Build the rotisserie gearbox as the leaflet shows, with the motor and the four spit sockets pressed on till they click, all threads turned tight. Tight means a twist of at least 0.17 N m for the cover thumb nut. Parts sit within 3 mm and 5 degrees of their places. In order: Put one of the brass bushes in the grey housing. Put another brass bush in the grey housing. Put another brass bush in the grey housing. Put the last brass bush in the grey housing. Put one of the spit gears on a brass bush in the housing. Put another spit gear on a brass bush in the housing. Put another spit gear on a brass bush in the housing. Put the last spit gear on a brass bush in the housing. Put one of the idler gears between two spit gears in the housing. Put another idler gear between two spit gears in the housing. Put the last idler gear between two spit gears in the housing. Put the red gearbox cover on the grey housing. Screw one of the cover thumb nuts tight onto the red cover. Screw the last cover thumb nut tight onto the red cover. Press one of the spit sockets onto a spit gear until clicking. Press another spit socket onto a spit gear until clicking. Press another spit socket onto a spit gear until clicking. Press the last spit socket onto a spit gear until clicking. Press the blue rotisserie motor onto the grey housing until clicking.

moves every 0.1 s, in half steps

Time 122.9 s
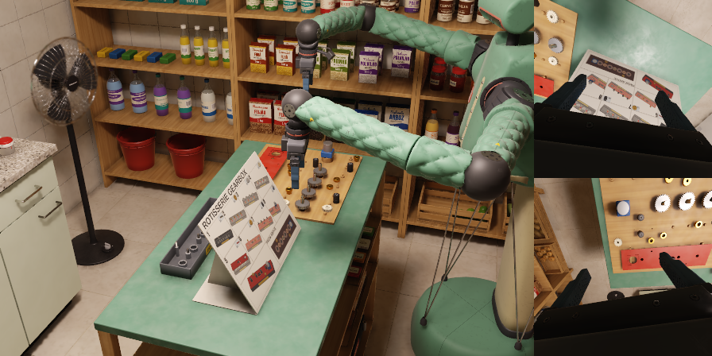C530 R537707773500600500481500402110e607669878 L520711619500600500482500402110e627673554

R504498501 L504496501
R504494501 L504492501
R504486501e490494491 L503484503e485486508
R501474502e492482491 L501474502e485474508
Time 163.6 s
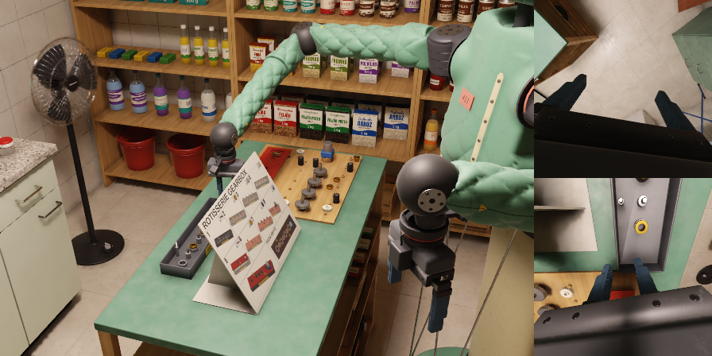C530 R465758673500600500401500514035e537655767 L555661431500600500532500405110e682624427

R579500593500490500500e565486568
R580498587500490500500
R581500583501488498500
R588500581501488498500
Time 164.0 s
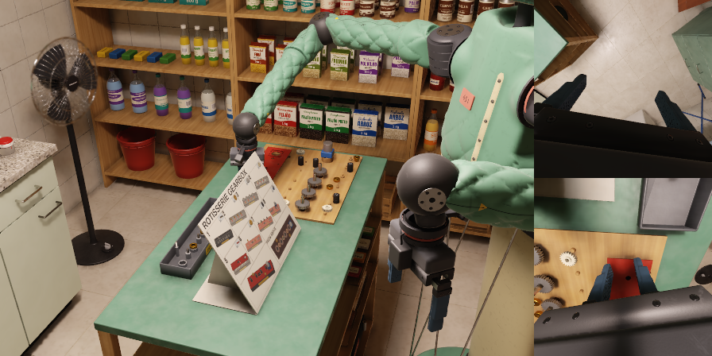C530 R483758693500600500400499504035e554652783 L555660431500600500532500405110e681624427

R588498575501488498500
R593498572500488500500
R596498569498488499500
R597498567498490499500
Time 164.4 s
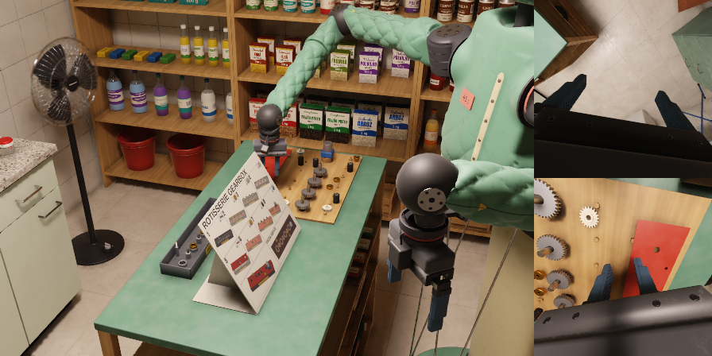C530 R502758708499600500400499496035e573648795 L555661431500600500532500405110e681624427

R597498565501490498500
R597498565501488498500
R599498566501488498500
R597498565500488500500e589472531
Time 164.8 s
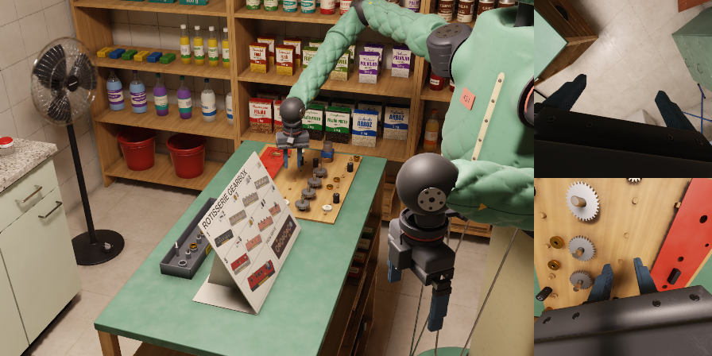C530 R522758722500600500401500488035e593642804 L555660431500600500532500405110e681624427

R599498566500490500500e596474529
R601498566500490500500e601472526
R600498564500488500500e599470519
R600498564500488500500
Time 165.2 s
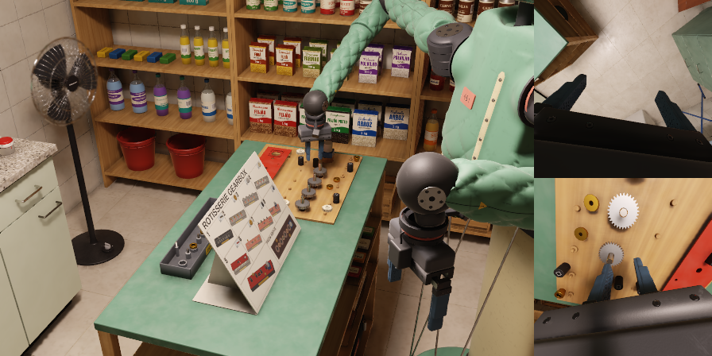C530 R543758735499600500402499479035e615635810 L555660431500600500532500405110e681623427

R599500566501488498500
R599498566501488498500e596454506
R596500562500490500500e592460499
R597502565500490500500e592456494
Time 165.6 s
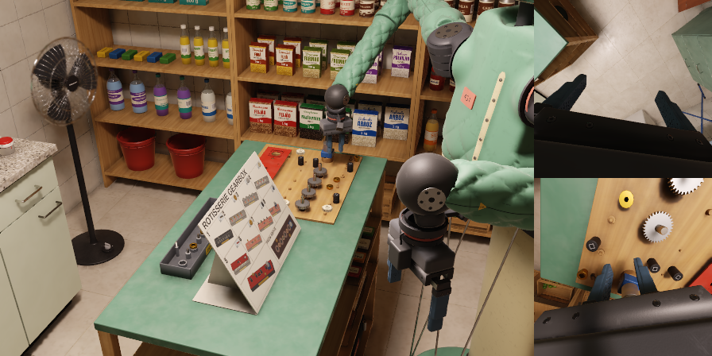C530 R560758747500600500404500472035e637626811 L555660431500600500532500405110e680623427

R597506565500488500500e584450492
R594512562500488500500e566454489
R586524555501490498500e547466491
R561534539501494498500e522490496
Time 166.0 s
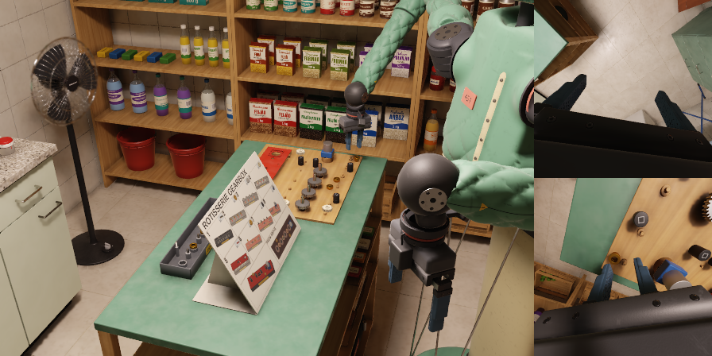C530 R581762760500600500407500464035e652616809 L556661431500600500532500405110e680623427

R531534522
R514522510500498500500
R505508504
hold
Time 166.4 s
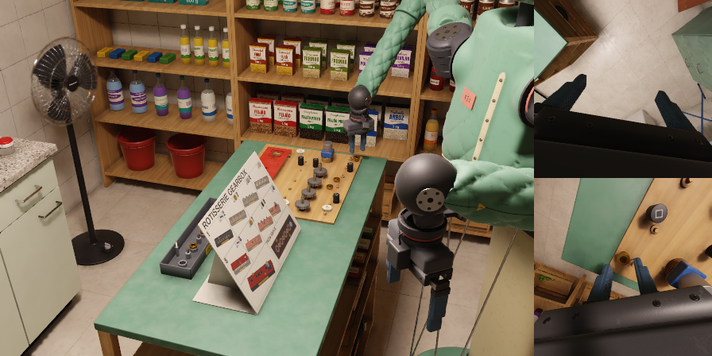C530 R584766762500600500407500463035e653617809 L555661431501600500532500405110e680623427

hold
hold
hold
hold
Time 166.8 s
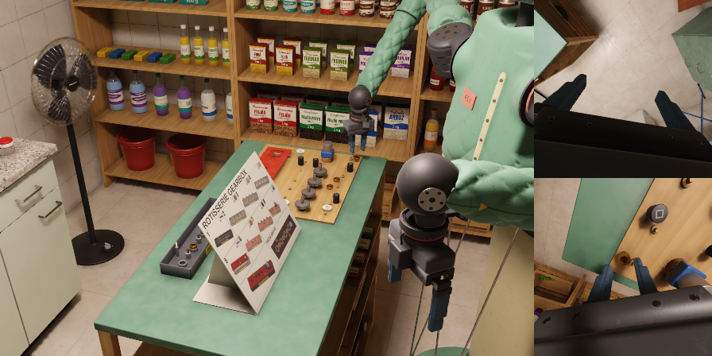C530 R584766762500600500407500463035e653617809 L555660431500600500532500405110e680623427

R501498498
hold
hold
hold
hold
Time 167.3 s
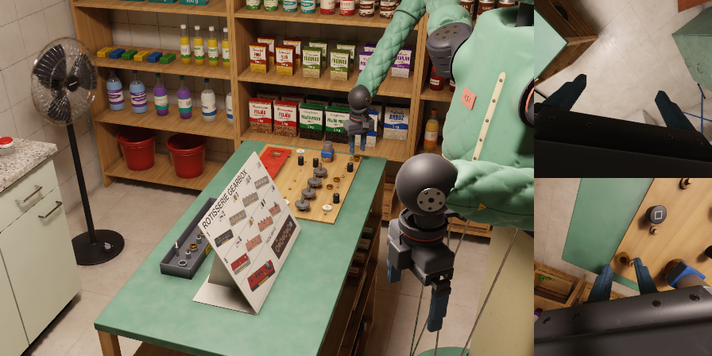C530 R584766762500600500407500463035e652617809 L555661431500600500532500405110e680623427

R501516502
R501534502
R499538502
R499528502
